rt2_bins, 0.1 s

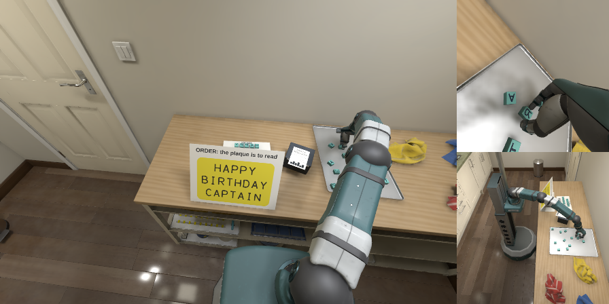R 723 -343 29, -23 -14 -96, 97 -16 -21, 14, tips 15 26 124, 15 67 125, 6 44 74. Base. Camera 16 182 747, 63 7 -77, 12 -99 0

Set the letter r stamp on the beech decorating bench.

0 128 128 127 128 128 128 230 128 129 128 128 126 128 128 128 128 128 128 128
